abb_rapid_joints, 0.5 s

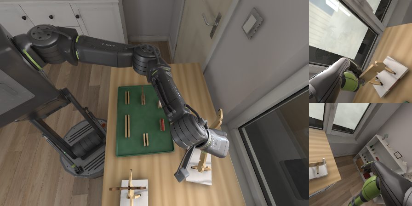R joints 88 28 -63 91 -124 96 -127, 578 -115 320, 0 0 -100, 100 0 0, 96, tips 15 -12 123, 21 106 124, 4 106 125, -13 107 122, -28 104 102. L joints 79 49 -69 75 41 -88 46, 609 437 209, -14 25 -96, -87 -50 -1, 1, tips 14 -38 125, 24 -54 126, 6 -55 125, -10 -43 56, -22 -42 51. Torso joints 452. Base. Camera 560 214 720, -35 33 -88, 65 76 3
T_ROB_R: MoveAbsJ [87.9,28.3,-63.0,91.1,-123.9,95.5,-127.2], vmax, fine, tool0;
T_ROB_R: g_MoveTo 96.0;
T_ROB_R: Set_thumb [14.9,-12.0,123.1];
T_ROB_R: Set_index [21.1,105.6,124.2];
T_ROB_R: Set_middle [3.9,106.3,125.3];
T_ROB_R: Set_ring [-12.5,106.7,121.6];
T_ROB_R: Set_little [-28.2,104.4,102.2];
T_ROB_L: MoveAbsJ [79.1,48.6,-69.4,74.6,40.6,-87.6,45.6], vmax, fine, tool0;
T_ROB_L: g_MoveTo 1.3;
T_ROB_L: Set_thumb [14.4,-38.3,124.7];
T_ROB_L: Set_index [24.0,-53.8,126.2];
T_ROB_L: Set_middle [5.9,-55.3,125.3];
T_ROB_L: Set_ring [-9.9,-43.1,56.3];
T_ROB_L: Set_little [-21.9,-41.9,51.2];
Set_torso [451.6];
Set_base [0.0,0.0,0.0];

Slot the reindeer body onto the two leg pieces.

T_ROB_R: MoveAbsJ [87.9,28.4,-63.0,91.2,-123.8,95.6,-127.1], vmax, fine, tool0;
T_ROB_L: MoveAbsJ [78.4,41.2,-70.1,60.5,36.3,-85.5,49.3], vmax, fine, tool0;
T_ROB_L: g_MoveTo 0.0;
T_ROB_L: Set_thumb [17.7,-51.5,120.6];
T_ROB_L: Set_index [22.0,-45.7,123.3];
T_ROB_L: Set_middle [5.5,-48.8,122.3];
T_ROB_L: Set_ring [-10.0,-43.3,56.1];
T_ROB_L: Set_little [-21.5,-41.9,51.3];
Set_base [-0.2,-0.1,0.0];
